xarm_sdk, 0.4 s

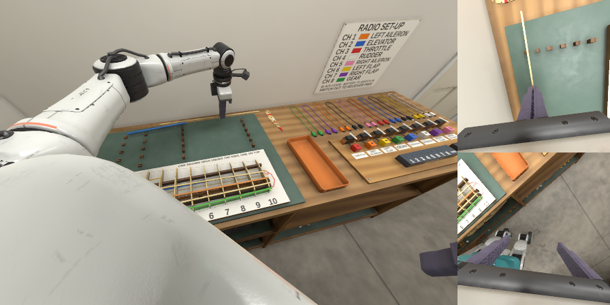R 297 -225 268, 0 0 -100, 0 -100 0, 128. L 614 407 84, 11 13 -98, -67 -72 -17, 3. Base. Head 34 49. Camera 135 44 502, 55 37 -75, 56 -83 0
right.set_servo_cartesian([296.6, -224.8, 268.4, -179.8, 0.0, 0.0])
right.set_gripper_position(850)
left.set_servo_cartesian([613.9, 406.8, 84.2, -170.0, 0.3, -43.0])
left.set_gripper_position(19)
base.move(0.0, 0.0, 0.0)
head.move(34.3, 48.7)

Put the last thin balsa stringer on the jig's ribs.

right.set_servo_cartesian([296.4, -224.6, 268.7, -179.8, 0.0, 0.0])
left.set_servo_cartesian([529.1, 360.7, 95.5, -173.9, 0.6, -44.0])
left.set_gripper_position(0)
